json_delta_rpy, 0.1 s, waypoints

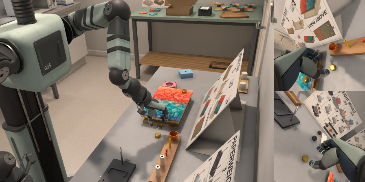R 364 -400 77, -1 -1 -100, 100 0 -1, 41, tips 13 12 104, 18 66 105, 3 66 105, -10 67 102. L 494 92 76, -2 0 -100, -71 -70 1, 41, tips 13 -12 104, 18 -66 105, 3 -66 105, -11 -67 102. Base. Camera 778 -697 700, -37 79 -49, 92 38 -7

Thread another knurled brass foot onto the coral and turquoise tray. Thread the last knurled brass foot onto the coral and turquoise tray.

{"right": {"position": {"x": -1.9, "y": 0.8, "z": -57.4}, "rotation": {"roll": 0.5, "pitch": 0.4, "yaw": -0.3}, "grip": 0.52, "thumb": {"thumb_x": -0.2, "thumb_y": 0.2, "thumb_z": 0.0}, "index": {"index_x": 0.7, "index_y": 1.2, "index_z": 0.5}, "middle": {"middle_x": -0.1, "middle_y": 0.5, "middle_z": 0.0}, "ring": {"ring_x": 0.0, "ring_y": -0.4, "ring_z": 0.0}}, "left": {"position": {"x": -1.0, "y": -1.3, "z": -57.8}, "rotation": {"roll": 0.0, "pitch": -0.3, "yaw": -0.6}, "thumb": {"thumb_x": 0.1, "thumb_y": 0.2, "thumb_z": 0.0}, "index": {"index_x": 0.2, "index_y": 0.1, "index_z": 0.0}, "middle": {"middle_x": 0.6, "middle_y": 0.0, "middle_z": 0.0}, "ring": {"ring_x": 0.0, "ring_y": -0.5, "ring_z": 0.0}}, "base": {"forward": 0.4, "left": -0.7, "turn_left": 0.0}}
